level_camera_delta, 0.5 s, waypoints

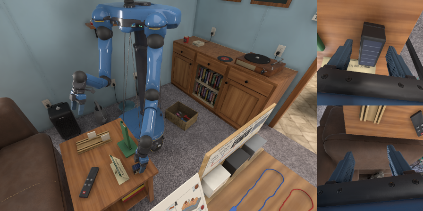R -523 658 718, -25 91 -34, 81 0 -59, 68. L -120 917 479, -23 97 -12, 46 0 -89, 70. Base. Camera 959, 0 65 76, 100 0 0

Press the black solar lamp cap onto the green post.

R500500500 L500506500500500500460
